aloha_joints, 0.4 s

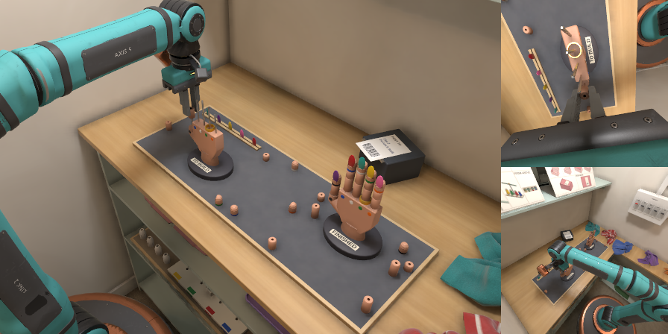R joints -30 -10 105 0 85 -78, 490 245 1010, 0 0 -100, -95 -30 0, 17. Camera 224 -632 1604, 33 68 -66, 90 -44 0
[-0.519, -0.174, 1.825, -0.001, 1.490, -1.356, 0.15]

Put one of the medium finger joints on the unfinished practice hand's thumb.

[-0.520, -0.174, 1.865, -0.001, 1.450, -1.355, 0.00]
